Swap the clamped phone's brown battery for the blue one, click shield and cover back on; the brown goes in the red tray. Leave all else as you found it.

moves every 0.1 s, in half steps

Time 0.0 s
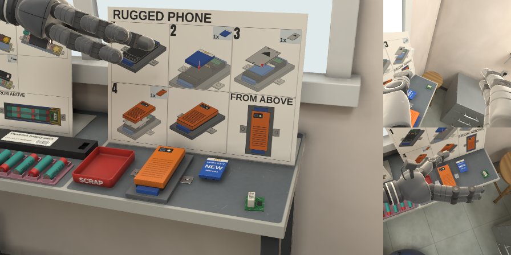C528 R475556428593530478488469406152t500408677i515590678m485590678e395435398

R497498500t500501500i500499500m500499500
R498500503498496503500t500509500i500491500m500491500e493496495
R499504504495490507500t500512500i500488500m500488500e476484488
R497510508495484511500t500511499i500489499m500489499e484482477
R498516510492480514500t500508499i500490499m500490499e515486462
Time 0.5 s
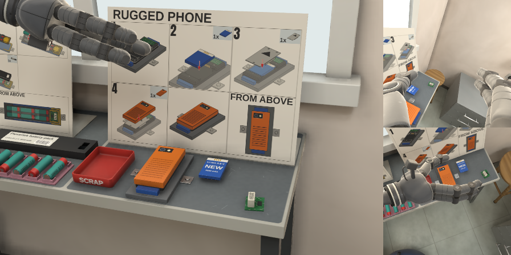C528 R475558429593535485498466406133t500421677i515577678m485577678e392432396

R503524517493478517500t500506500i500489500m500489500
R505532521493478517500t500506500i500488500m500488500e567504442
R506538523492478519500t500506500i500488500m500488500e583514441
R506542526491476520500t500507500i500488500m500488500
R507546529491474520500t500508500i500488500m500488500
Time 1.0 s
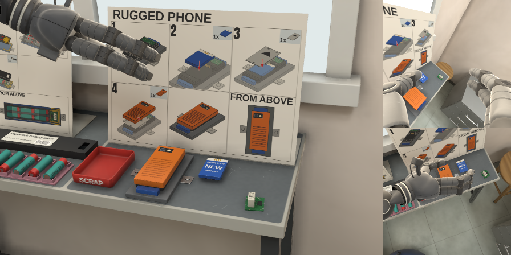C528 R477569436587550500523460411105t500431677i515559678m485559678e407433382

R505546531491472520500t500509500i500488500m500488500
R505548531491472520500t500509500i500489500m500489500
R508546530491472520500t500509500i500495500m500495500
R507548529491472520500t500509500i500496500m500496500
R507546529492472521500t500510500e597554417
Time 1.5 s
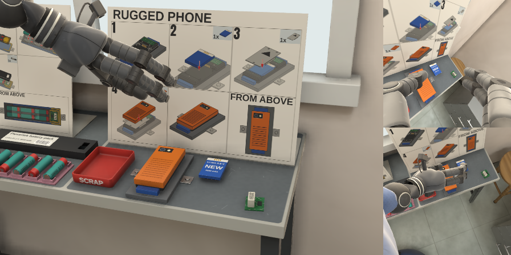C528 R479583444574565515551459425080t500445677i515547678m485547678e426440368

R505546531491472523500t500504500i500499500m500499500e623580405
R509548529489472522500t500506499i500492499m500492499e631602404
R511548530491472520500t500503500i500499500m500499500e624614414
R508548530491474520500t500507500i500495500m500495500e613622423
R507544529492474519500t500502500i500503500m500503500e595616435
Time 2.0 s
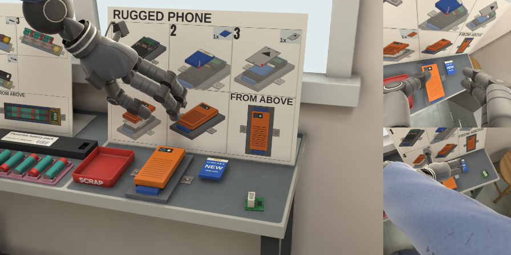C528 R481597453555580524575465444067t500454677i515543678m485543678e456465347

R507540525493476517500e568594448
R505530521493478517500t500499500i500503500m500503500e549574458
R502524518493478517500e544572462
R502518514494480515500e536564466
R503514510495484514500
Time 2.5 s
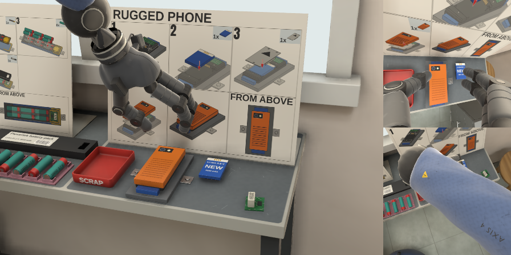C528 R483605457537589527589474463070t500453676i515545678m485545678e469485337

R501506506496488509500
hold
hold
R497498500502500501500
hold
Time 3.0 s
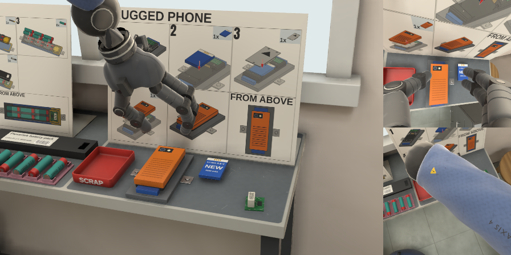C528 R483606458533590528591477466070t500453676i515545678m485545678e470487335

R498504499497500505500
R495514497488500514500
R491528491481500521500
R489542485476500524500
R488548482476500527500
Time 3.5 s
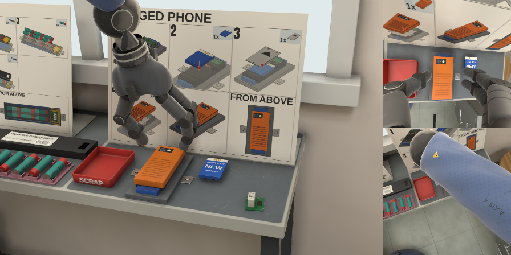C528 R481614455517597514594488469070t500453676i515545678m485545678e471489341

R488546482476500527500
R492538487478500524500
R493530495483498517500e504516547
R496522502490498510500
R496518502
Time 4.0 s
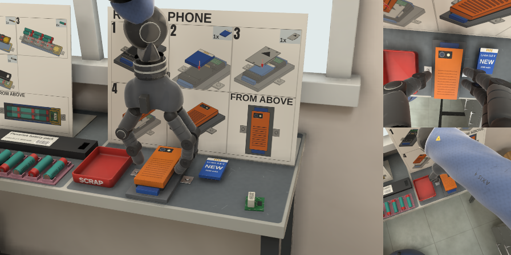C528 R480623453501600500596500471070t500453676i515545678m485545678e472494351

R498514499
hold
hold
hold
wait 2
R496496502
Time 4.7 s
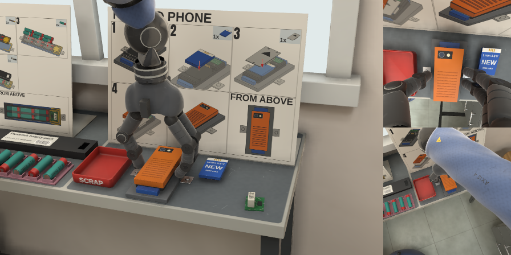C528 R480625452501600500596499471070t500453676i515545678m485545678e473495352

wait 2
R497496500
hold
Rt500504500i500496500m500496500
Rt500505500i500495500m500495500
Rt500505500
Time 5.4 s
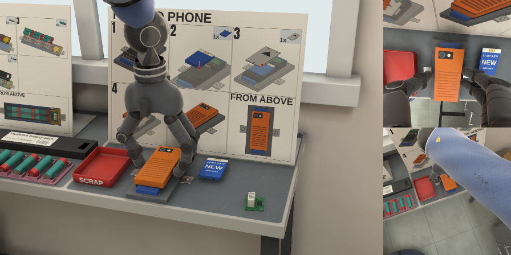C528 R479624453501600500596499471063t500457677i515542678m485542678e473495352

Rt500505500i500495500m500495500
Rt500505500i500495500m500495500
Rt500505500i500500501m500495500
Rt500501500i500501500m500501500
Rt500512497i500491498m500491498
Rt500524493i500480495m500481496
Rt500533489i500472493m500473493
Ri500474493
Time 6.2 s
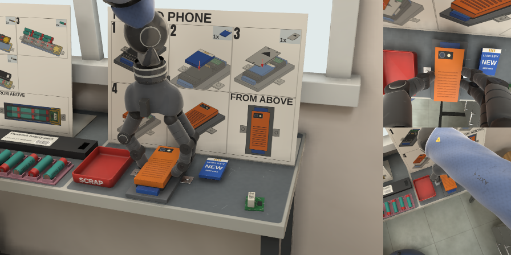C528 R479624453501600500596499471052t500463676i515538678m485538678e473495352

Rt500533489i500473493m500473493
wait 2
R497492500
R497486500
R497482500
R498484499
R498478499
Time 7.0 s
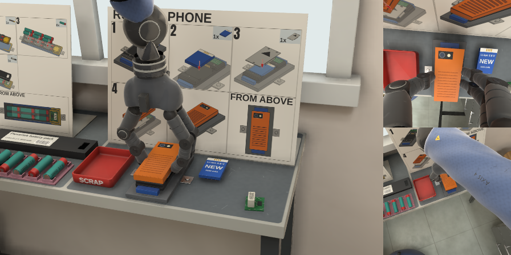C528 R480621452501600500596499471052t500463676i515538678m485538678e472494351

R500472497
R510470485
R525472471
R542482451500498500500
R551494438e503500451
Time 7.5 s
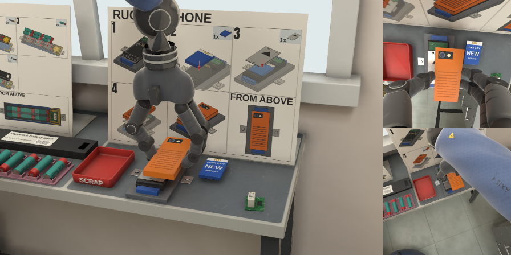C528 R487616444501600500596499472052t500463676i515538678m485538678e472491344

R558498431498496499500
R556500434498496499500
R546514445500496500500
R534528458500496500500
R520536475
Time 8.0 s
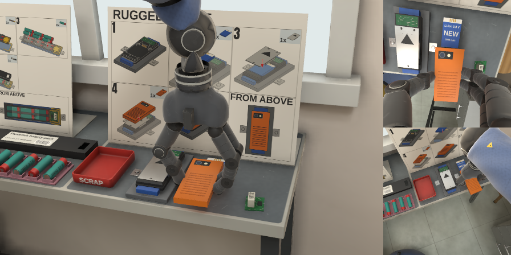C528 R499621430500600500597500475052t500463676i515538678m485538678e473494331

R510534490
R501526498
R496520499
R496518499
R497514500
